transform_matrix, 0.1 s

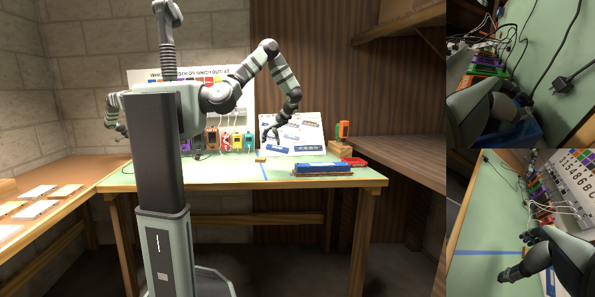R 331 -378 176, 0 0 -100, 43 90 0, 76, tips 13 -5 104, 18 83 105, 3 84 105, -10 84 102. L 451 520 71, 34 8 -94, -23 97 1, 16, tips 13 -26 104, 19 -55 105, 4 -53 105, -9 -36 47. Base. Camera -804 -498 447, 92 30 -25, 30 -95 -5
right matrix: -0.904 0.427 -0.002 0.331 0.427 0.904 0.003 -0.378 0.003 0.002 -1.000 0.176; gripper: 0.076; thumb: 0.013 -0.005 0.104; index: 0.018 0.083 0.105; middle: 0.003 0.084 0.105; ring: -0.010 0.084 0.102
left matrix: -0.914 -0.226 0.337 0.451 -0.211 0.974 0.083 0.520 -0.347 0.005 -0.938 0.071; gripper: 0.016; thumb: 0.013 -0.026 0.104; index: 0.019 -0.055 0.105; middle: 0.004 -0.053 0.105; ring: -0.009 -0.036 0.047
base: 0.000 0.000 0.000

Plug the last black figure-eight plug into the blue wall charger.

right matrix: -0.904 0.427 -0.002 0.332 0.427 0.904 0.004 -0.378 0.004 0.002 -1.000 0.176
left matrix: -0.914 -0.226 0.337 0.453 -0.210 0.974 0.083 0.520 -0.347 0.005 -0.938 0.071; gripper: 0.001; thumb: 0.014 -0.045 0.097; index: 0.018 -0.044 0.102; middle: 0.004 -0.044 0.101
